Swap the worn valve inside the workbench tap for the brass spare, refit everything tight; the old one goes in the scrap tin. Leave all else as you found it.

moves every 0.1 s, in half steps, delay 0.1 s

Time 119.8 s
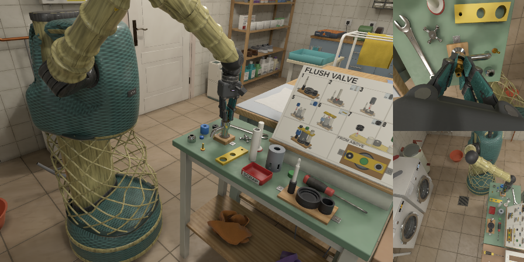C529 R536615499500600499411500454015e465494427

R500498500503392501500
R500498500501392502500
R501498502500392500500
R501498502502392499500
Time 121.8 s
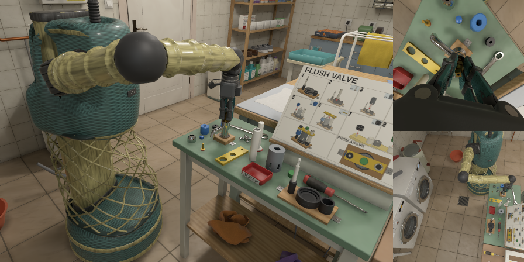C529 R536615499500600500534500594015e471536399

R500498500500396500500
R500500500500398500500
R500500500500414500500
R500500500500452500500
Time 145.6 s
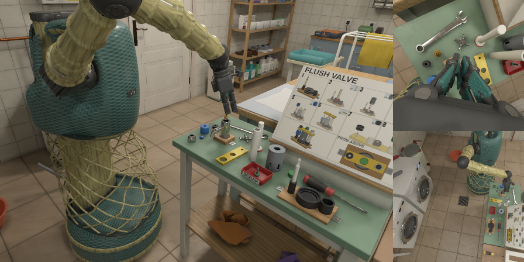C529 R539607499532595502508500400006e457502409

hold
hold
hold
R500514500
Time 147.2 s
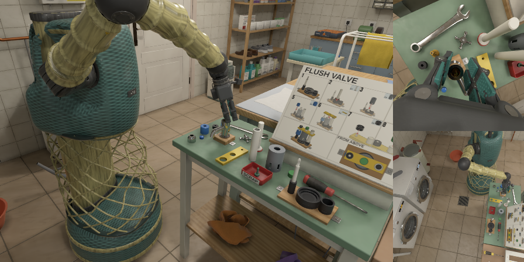C529 R540615499532595502508500400036e461505410

hold
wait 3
R500496500
R500482500
R502468504500496500500
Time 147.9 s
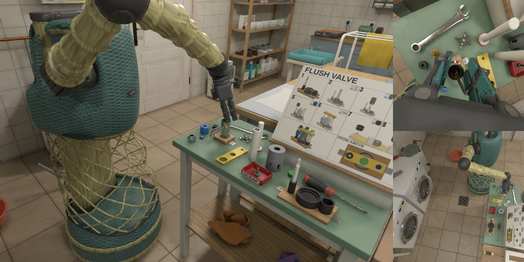C529 R539614499532595502508500400036e461504410

R502468521496482505500
R505480540489466513500
R507500562483444520500
R509518570482426525500
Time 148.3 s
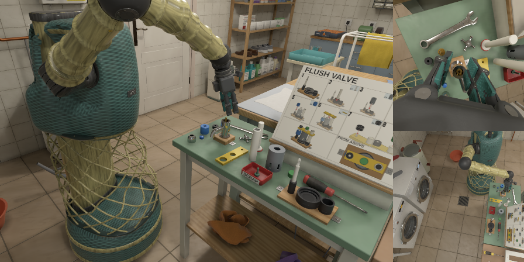C529 R540609505526597502527495404036e462503412

R507542562485420528500
R503556546490422528500
R500560527493438522500
R500550513498458514500
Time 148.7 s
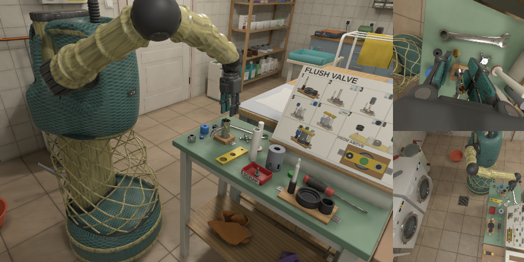C529 R541618517504600501576497435036e477515421

R498528505499478507500
R500510500
hold
hold
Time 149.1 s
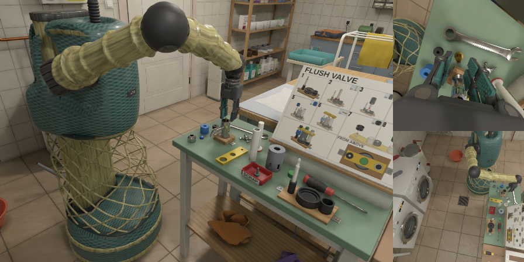C529 R541624518500600500584500446036e483522423

hold
hold
R500498500
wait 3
R500526500
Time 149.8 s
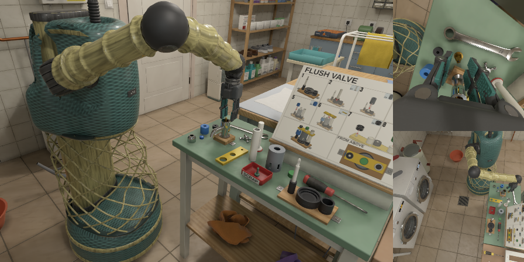C529 R541623518500600500584500446036e482522423

R500550500
R500556500
R501544502
R498532501
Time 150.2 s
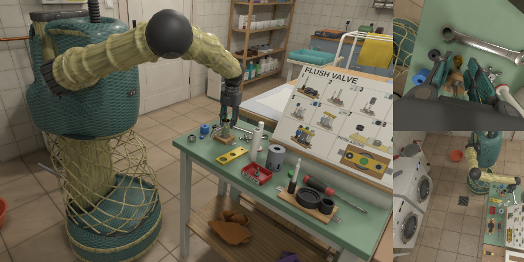C529 R542633518500600500584501446036e485526423

R498524501
R500514500
hold
hold
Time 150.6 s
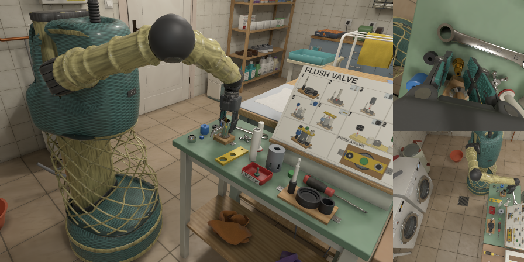C529 R542638518500600500584500446036e486529424

hold
R500498500500500500464
hold
hold
hold
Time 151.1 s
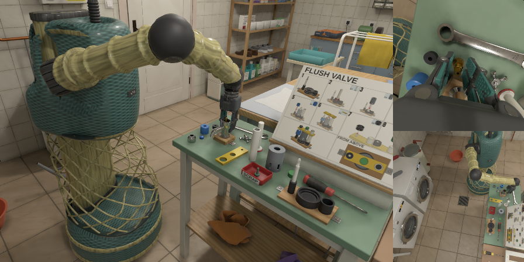C529 R541637517500600500584500446020e486529424

hold
hold
R501486502
R501470502500494500500
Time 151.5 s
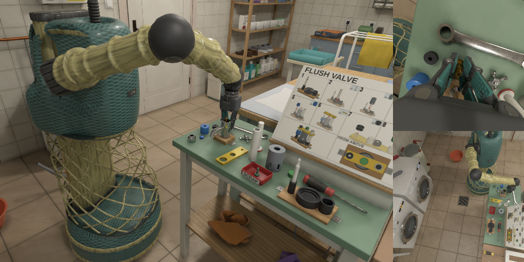C529 R541637518500600500584500446015e486529424

R499448498500460500500
R498434496500424500500
R497434495500406500500
R497442490500400500500
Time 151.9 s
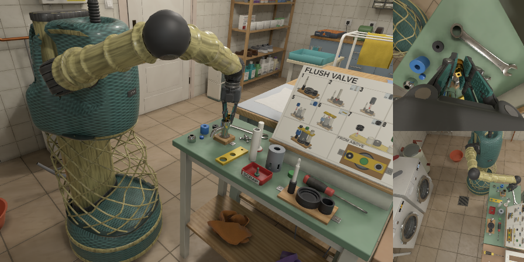C529 R541625517500600500598500481015e484526421

R496450488500398500500
R496454484500398500500
R494458480500396500500
R492460477500398500500
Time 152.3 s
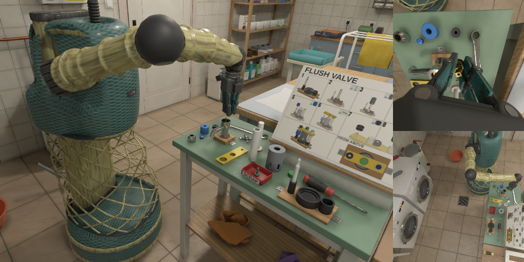C529 R541614514501600501584499555015e480528415

R491464471498400501500
R490470464498402501500
R488474459500402500500e476528458
R487478453500404500500
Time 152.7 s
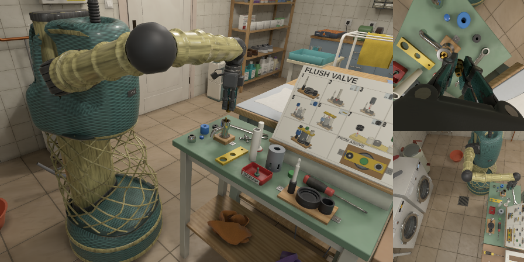C529 R539607507500600500524500597015e476532407

R488492455498422501500
R490510467498442501500
R494512485500466500500
hold
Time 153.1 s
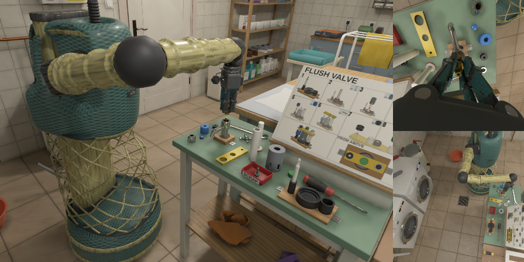C529 R536606499500600500472500596015e471537399

R500500500500498500500
R500500500
hold
R500508500
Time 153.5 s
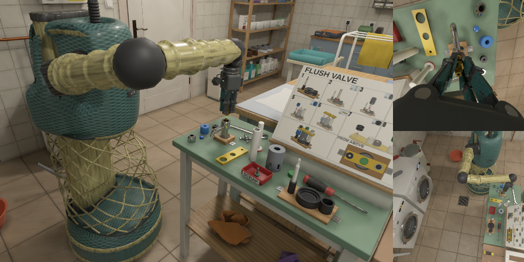C529 R536607498500600500469500595015e470538398

R499518503
R499524503
R500522500
R500518500
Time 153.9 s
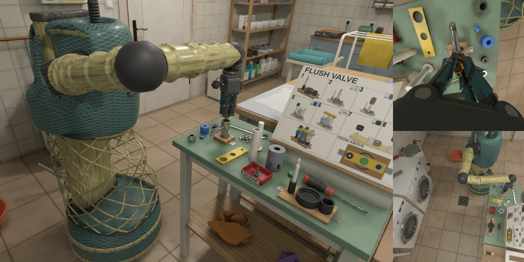C529 R536611498500600500469500595015e471540398

R500516500
R500512500
R500508500
hold
